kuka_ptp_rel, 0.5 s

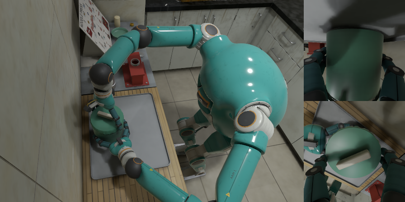R joints 126 28 -70 60 93 -96 112, 590 46 145, 2 5 -100, 62 -78 -2, 126, tips 0 -75 145, 12 69 147, -12 68 147. L joints 74 67 -53 101 -52 24 30, 584 64 55, 32 -88 -34, 94 34 1, 121, tips 0 69 146, 12 -68 146, -12 -70 146. Torso joints 342. Base. Camera 557 506 869, -18 -57 -80, -98 20 8

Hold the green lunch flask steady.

R: PTP_REL {A1 0.95, A2 0.02, A3 -2.10, A4 1.25, A5 0.20, A6 0.41, A7 41.26}
R: GRIP(126.1)
R: SET_thumb({thumb_x 0.0, thumb_y -43.5, thumb_z -7.6})
R: SET_index({index_x 0.0, index_y 35.1, index_z -4.3})
R: SET_middle({middle_x 0.0, middle_y 35.8, middle_z -4.3})
L: PTP_REL {A1 -0.07, A2 -0.03, A3 0.03, A4 -0.03, A5 0.03, A6 0.02, A7 -0.08}
L: GRIP(106.0)
